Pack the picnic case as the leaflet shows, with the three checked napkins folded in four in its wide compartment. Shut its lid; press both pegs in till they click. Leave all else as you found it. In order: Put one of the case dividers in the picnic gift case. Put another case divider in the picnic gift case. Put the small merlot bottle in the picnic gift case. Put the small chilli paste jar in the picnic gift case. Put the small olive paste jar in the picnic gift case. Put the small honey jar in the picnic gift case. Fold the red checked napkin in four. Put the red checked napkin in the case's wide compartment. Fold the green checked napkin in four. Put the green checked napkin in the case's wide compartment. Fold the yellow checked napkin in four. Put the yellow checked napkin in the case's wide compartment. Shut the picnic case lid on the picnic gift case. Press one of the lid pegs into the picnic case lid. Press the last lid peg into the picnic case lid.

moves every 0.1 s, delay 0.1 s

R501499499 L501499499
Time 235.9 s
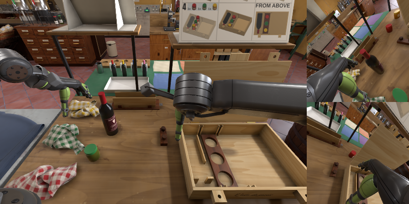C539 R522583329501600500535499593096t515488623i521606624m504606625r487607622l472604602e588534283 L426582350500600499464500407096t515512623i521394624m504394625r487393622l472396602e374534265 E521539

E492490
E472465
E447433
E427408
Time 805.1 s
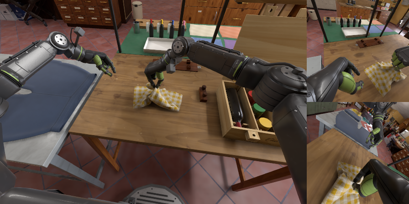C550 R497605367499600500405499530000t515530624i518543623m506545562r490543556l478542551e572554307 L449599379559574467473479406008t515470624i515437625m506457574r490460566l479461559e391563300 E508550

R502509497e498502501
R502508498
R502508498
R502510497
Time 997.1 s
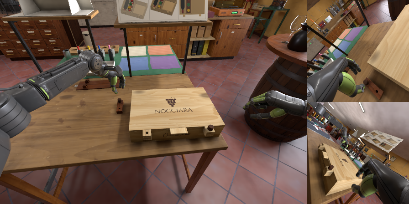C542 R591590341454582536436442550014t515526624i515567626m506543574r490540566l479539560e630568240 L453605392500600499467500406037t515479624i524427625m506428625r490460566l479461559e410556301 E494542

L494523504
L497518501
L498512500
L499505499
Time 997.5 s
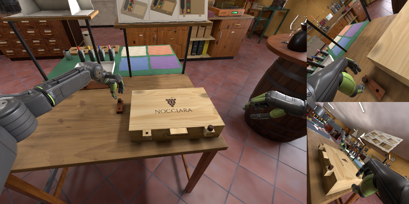C542 R591590341454582536436442550014t515526624i515567626m506543574r490540566l479539560e630568240 L450615394500600500468500405037t515479624i524427625m506428625r490460566l479461559e411561301 E494542

hold
L499499499
hold
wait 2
L499501499
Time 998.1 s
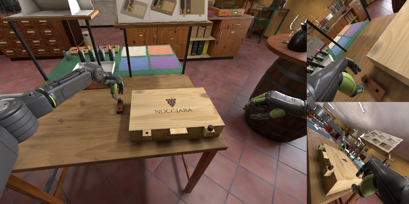C542 R591590341454582536436442550014t515526624i515567626m506543574r490540566l479539560e630568240 L450616394500600500468500405037t515479624i524427625m506428625r490460566l479461559e412562301 E494542

L499503499
L499506499
L499509499
L499510499
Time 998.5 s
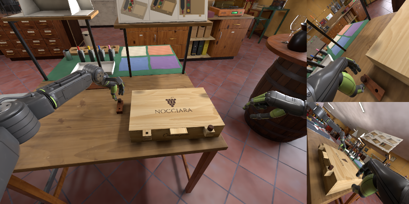C542 R591590341454582536436442550014t515526624i515567626m506543574r490540566l479539560e630568240 L450618394500600500468500405037t515479624i524427625m506428625r490460566l479461559e412563302 E494542

L499509499
L499509499
L500509499
L500506499
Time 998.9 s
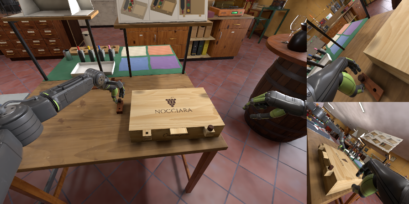C542 R591590341454582536436442550014t515526624i515567626m506543574r490540566l479539560e630568240 L450623394500600500468500405037t515479624i524427625m506428625r490460566l479461559e413565301 E494542

L500503499
L499501499
hold
hold
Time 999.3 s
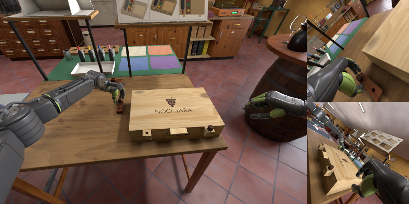C542 R591590341454582536436442550014t515526624i515567626m506543574r490540566l479539560e630568240 L450625394500600500468500405037t515479624i524427625m506428625r490460566l479461559e413566301 E494542

Lt500495500i500504500m500504500
hold
Lt500495500i500504500m500504500
Lt500496500i500504500m500504500
Lt500496500i500504500m500504500
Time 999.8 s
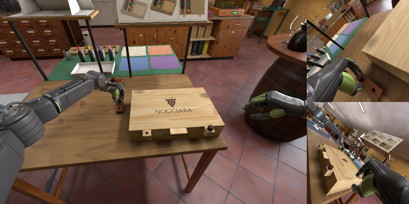C542 R591590341454582536436442550014t515526624i515567626m506543574r490540566l479539560e630568240 L450625394500600500468500405027t515474624i524432625m506432625r490460566l479461559e413567301 E494542

Lt500496500i500504500m500504500
Lt500496500i500504500m500504500
Lt500496500i500504500m500504500
Lt500496500i500504500m500504500
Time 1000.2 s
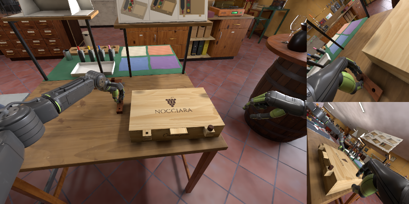C542 R591590341454582536436442550014t515526624i515567626m506543574r490540566l479539560e630568240 L450625394500600500468500405018t515470624i524437625m506437625r490460566l479461559e413567301 E494542

Lt500501500m500502500
Lt501489496i499505498m500504498r500500499l500500499
Lt502477492i498509497m499509496r500500497l501500497
Lt504468487i497513495m499513494
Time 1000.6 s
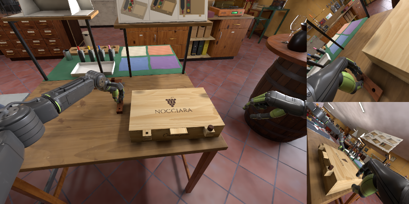C542 R591590341454582536436442550014t515526624i515567626m506543574r490540566l479539560e630568240 L450625394500600500468500405015t515468624i524439625m506439625r490460565l478461559e413566301 E494542

Lt503471488r500500497l501499497
Li497516494m500514493r500500497l501500498
Li498516494l500500498
Lr500500497l500500498
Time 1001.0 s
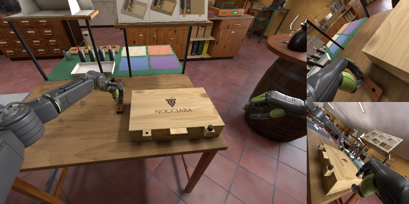C542 R591590341454582536436442550014t515526624i515567626m506543574r490540566l479539560e630568240 L450625394500600500468500405013t515466624i523438625m506439625r490460561l479461555e413567301 E494542

Ll500500498
Lm499515493r500499497l500499498
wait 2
Lr499499499l500499499
hold
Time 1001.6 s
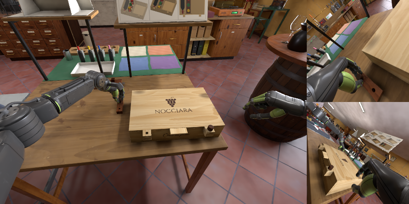C542 R591590341454582536436442550014t515526624i515567626m506543574r490540566l479539560e630568240 L450625394500600500468500405012t515466624i525439625m506439625r490459557l479459552e413567301 E494542

hold
L499498499r500499499l500499499
L499497499
L499495499
L500494499
L500494499
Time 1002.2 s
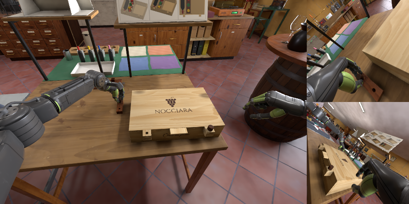C542 R591590341454582536436442550014t515526624i515567626m506543574r490540566l479539560e630568240 L450624394500600500468500405012t515466624i525439625m506439625r490458556l478458551e413566301 E494542

L499493499
L499493499
L499493499
L499494499
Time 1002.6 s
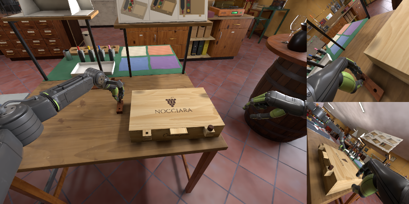C542 R591590341454582536436442550014t515526624i515567626m506543574r490540566l479539560e630568240 L450622394500600500468500405012t515466624i525439625m506439625r490458556l478458551e413565302 E494542

L499493499
L499493499
L499493499
L499494498
